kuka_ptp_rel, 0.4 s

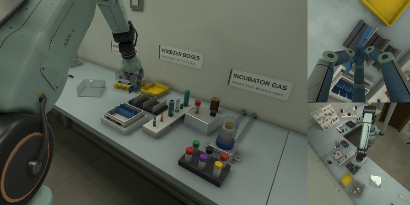R joints -33 41 76 -18 39 122, 566 340 104, 31 6 -95, 20 -98 0, 0, tips 0 -7 146, 5 4 146, -5 4 146. Torso joints 247. Base. Camera -43 -270 469, 68 56 -47, 65 -76 4

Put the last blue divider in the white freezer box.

PTP_REL {A1 1.25, A2 -9.54, A3 15.71, A4 6.56, A5 -7.27, A6 -33.19}
GRIP(46.2)
